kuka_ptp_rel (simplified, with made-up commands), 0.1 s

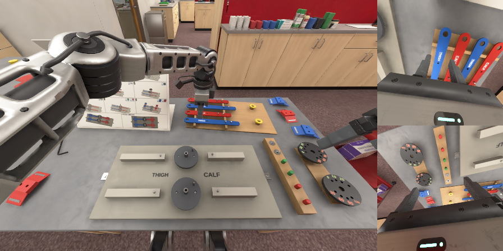R joints 108 100 -79 139 -78 101 -140, 275 -351 207, 22 0 -97, 0 100 0, 110. L joints 97 -7 -111 49 -70 79 137, 526 -49 79, 0 0 -100, 100 -10 0, 44. Torso joints 336. Base. Head 0 47. Camera 120 0 428, 68 0 -73, 0 -100 0

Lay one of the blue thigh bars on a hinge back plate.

L: PTP_REL {A1 -0.66, A2 -0.14, A3 -0.26, A4 -0.27, A5 -0.29, A6 -0.50, A7 -0.08}
